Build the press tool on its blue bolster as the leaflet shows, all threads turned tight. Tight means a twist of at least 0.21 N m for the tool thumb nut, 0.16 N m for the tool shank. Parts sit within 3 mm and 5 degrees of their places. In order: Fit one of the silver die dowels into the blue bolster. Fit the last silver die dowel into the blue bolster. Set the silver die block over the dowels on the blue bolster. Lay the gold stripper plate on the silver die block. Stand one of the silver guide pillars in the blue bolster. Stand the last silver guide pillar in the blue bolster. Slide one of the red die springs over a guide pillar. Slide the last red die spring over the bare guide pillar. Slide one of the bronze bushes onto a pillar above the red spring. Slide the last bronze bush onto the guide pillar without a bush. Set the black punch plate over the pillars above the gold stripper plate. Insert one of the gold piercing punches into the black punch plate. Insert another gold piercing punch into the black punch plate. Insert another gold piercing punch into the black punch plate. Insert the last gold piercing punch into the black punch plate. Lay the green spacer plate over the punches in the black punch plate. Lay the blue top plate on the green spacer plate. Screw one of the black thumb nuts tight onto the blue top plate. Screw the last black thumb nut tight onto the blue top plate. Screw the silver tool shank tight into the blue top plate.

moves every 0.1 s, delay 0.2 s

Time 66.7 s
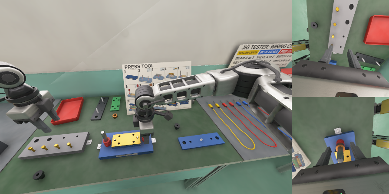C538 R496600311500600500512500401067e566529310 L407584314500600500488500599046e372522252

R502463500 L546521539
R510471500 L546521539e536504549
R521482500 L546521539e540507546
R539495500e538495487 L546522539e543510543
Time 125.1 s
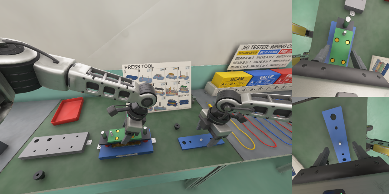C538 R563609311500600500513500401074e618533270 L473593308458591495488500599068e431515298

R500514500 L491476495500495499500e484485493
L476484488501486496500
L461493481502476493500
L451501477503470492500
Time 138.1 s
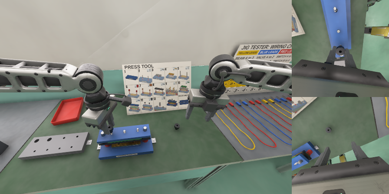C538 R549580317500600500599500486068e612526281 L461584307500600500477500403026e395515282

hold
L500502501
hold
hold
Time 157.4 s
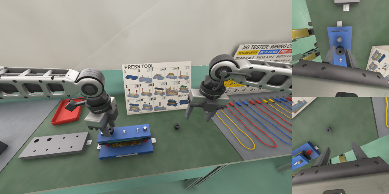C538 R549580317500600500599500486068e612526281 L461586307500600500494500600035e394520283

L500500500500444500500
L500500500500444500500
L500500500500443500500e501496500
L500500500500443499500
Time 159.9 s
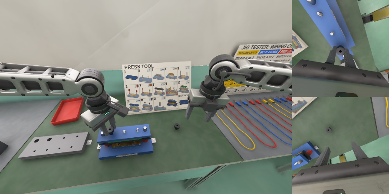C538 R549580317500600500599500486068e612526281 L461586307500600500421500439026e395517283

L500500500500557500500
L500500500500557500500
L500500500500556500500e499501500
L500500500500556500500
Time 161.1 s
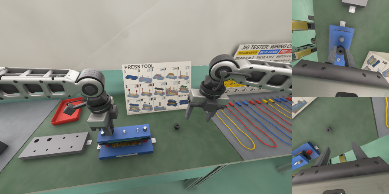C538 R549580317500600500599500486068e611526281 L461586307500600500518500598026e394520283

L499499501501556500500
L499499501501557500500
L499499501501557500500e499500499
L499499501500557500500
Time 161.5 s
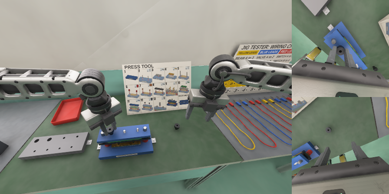C538 R549580317500600500599500486068e611526281 L461586307500600500585500553026e394522283

L500499501500557500500
L500499501501557500500
L500499501501557500500e500500500
L500499501500557500500
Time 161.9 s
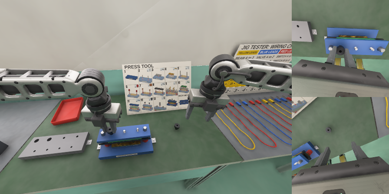C538 R549580317500600500599500486068e612526281 L461586307500600499596500473026e394523283

L500499501500544500500
L500499501501522500500
hold
hold
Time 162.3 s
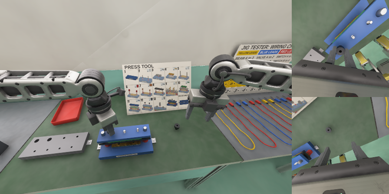C538 R549580317500600500599500486068e612526281 L461586307500600500556500417026e394523283

L500499501500500500510
L500499501500500500509
hold
hold
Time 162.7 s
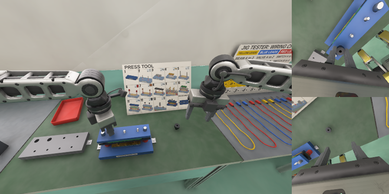C538 R549580317500600500599500486068e612526281 L461586307500600500554500416035e394523283

L500500499500496500500
L500500499500477500500
L500500500500457500500e501496500
L500500500500447500500
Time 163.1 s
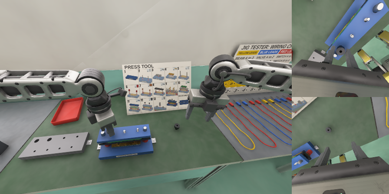C538 R549580317500600500599500486068e612526281 L461586307500600500559500419035e393523283

L500500500500445500500
L500500500500445500500e501496500
L500500500500445500500
L501500500500445500500
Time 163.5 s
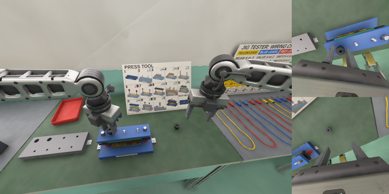C538 R549580317500600500599500486068e612526281 L461586307500600500600500493035e394522283

L500500500500445500500
L500500500500446500500e501496500
L500500500500446500500
L500500500500445500500
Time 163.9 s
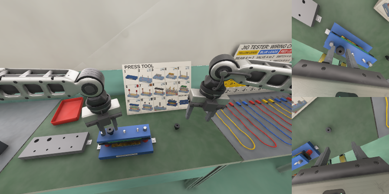C538 R549580317500600500599500486068e612526281 L461586307500600500574500567035e394521283

L500500500500445500500
L500500500500445500500e500498500
L500500500500445500500
L500500500500445500500e501495500
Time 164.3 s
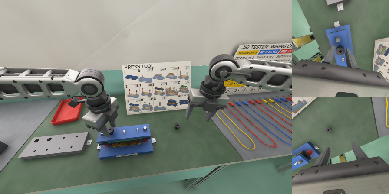C538 R549580317500600500599500486068e612526281 L461586307500600500503500600035e394520283

L500500500500445500500
L500500500500445500500
L500500500500445500500e501497500
L500500500500445500500
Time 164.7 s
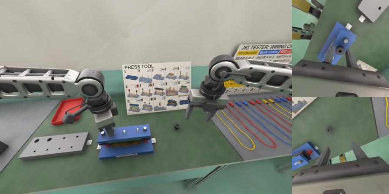C538 R549580317500600500599500486068e612526281 L461586307500600500437500578035e394519283

L500500500500446500500
L500500500500446499500e500496499
L500500500500449499500
L500500500500467500500
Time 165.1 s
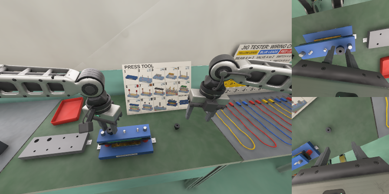C538 R549580317500600500599500486068e612526281 L461586307500600500400500509035e394518283

L500500500
L500500500500498500500
hold
hold
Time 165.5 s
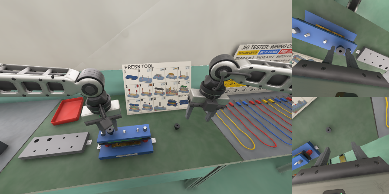C538 R549580317500600500599500486068e612526281 L461586307500600500405500470035e395517283

L500500500500500500483
hold
hold
hold
L500500500500504500500
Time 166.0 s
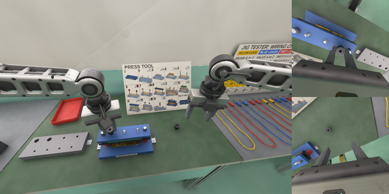C538 R549580317500600500599500486068e612526281 L461586307500600500405500470027e394517283

L500500500500523500500
L500500500500543500500
L500500500500552500500e500501500
L500500500500553500500
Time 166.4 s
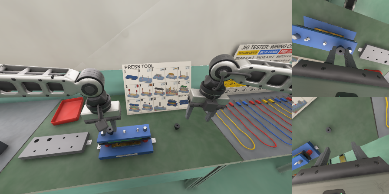C538 R549580317500600500599500486068e612526281 L461586307500600500400500501027e394518283

L500500500500554500500
L499500500500554500500e500502500
L499500500500554500500
L499500500500554500500
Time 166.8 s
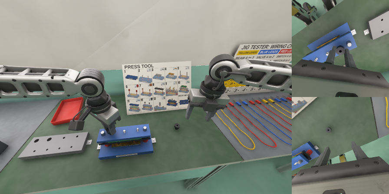C538 R549580317500600500599500486068e612526281 L461586307500600500431500572027e394519283

L499500500500555500500e500500500
L499500500500555501500
L499500500501554501500
L499499500500554500500
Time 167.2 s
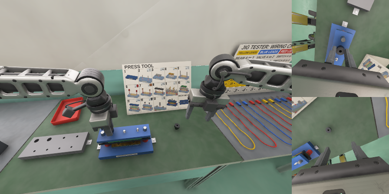C538 R549580317500600500599500486068e611526281 L461586307500600500513500599027e394519283

L499499501500554500500
L499499501501554500500e501499500
L499499501501554500500
L499499501501554500500
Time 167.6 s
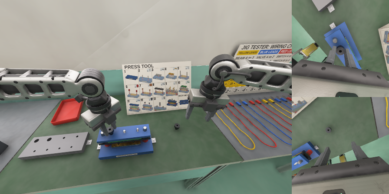C538 R549580317500600500599500486068e611526281 L461586307500600500580500560027e394521283

L499499501501554500500
L500499501501555500500e500500500
L500499501500555500500
L500499501500551500500
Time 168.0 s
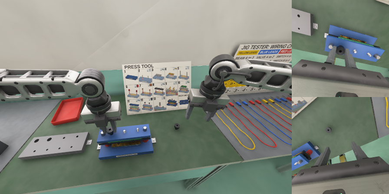C538 R549580317500600500599500486068e611526281 L461586307500600500600500495027e394522283

L500499501500533500500
hold
hold
hold
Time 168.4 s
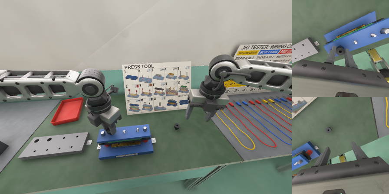C538 R549580317500600500599500486068e611526281 L461586307500600500586500448027e394523283

L499500500500508500500
L499500500500514500500
L499500500500511500500
hold
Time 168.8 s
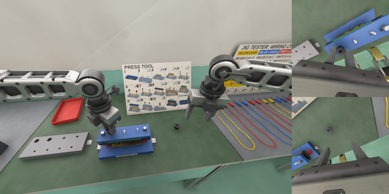C538 R549580317500600500599500486068e611526281 L461586307500600500579500438026e394523283

hold
L499500500500508500500e499496499
L499500500500514500500
L500500500501511500500
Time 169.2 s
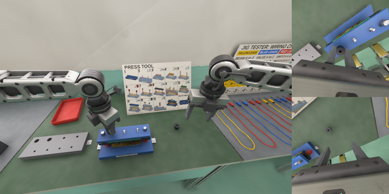C538 R549580317500600500599500486068e611526281 L461586307500600500573499431026e393523283

hold
hold
R494510506500496500478 L500500500500501500514
R488522514500492500500 L499498500
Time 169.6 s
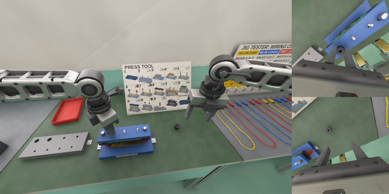C538 R549581318500600500599500486063e612526281 L461586307500600500569500427026e393522283

R481535521500488500500e481508523 L498490500
R478542524500485500500e476511527 L494481499500498500500
R480541521500487500500e477515523 L479480495500488500500
R485536516501490500500e481515517 L461484490500479500500
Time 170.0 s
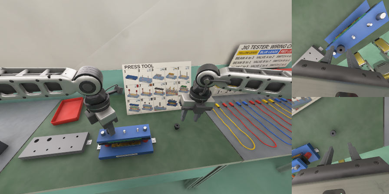C538 R541596326500600499600500504046e604529289 L459581307500600500571500429040e392521281

R491525509501494500500e488510510 L447490486500472500500
R496514504 L441494485499469500500
R499506501 L439497485499467500500
R500502501 L439498485499467501500
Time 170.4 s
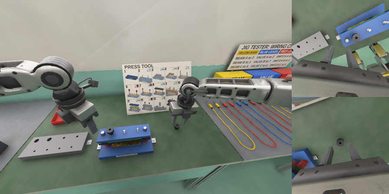C538 R538605330500600500599500512046e599533295 L440577302501600500591499459040e378520264

R500500500 L439498485500467501500
L440499485500468501500
L447503486500472501500
L457508489499477501500
